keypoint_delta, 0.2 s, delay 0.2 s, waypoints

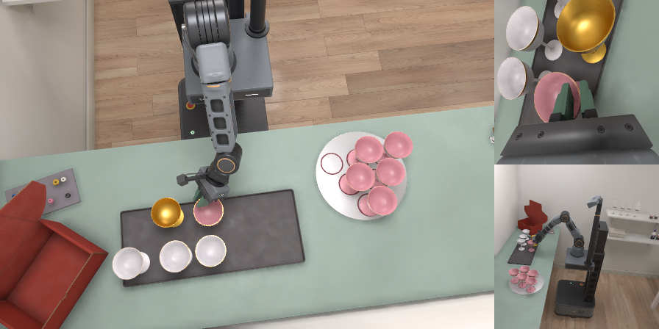R -132 1047 174, -46 74 -49, -52 22 82, 14. Base. Camera 1165, 0 96 26, 100 0 0

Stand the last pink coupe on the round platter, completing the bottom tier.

R498502498493503512508497488 B500500500
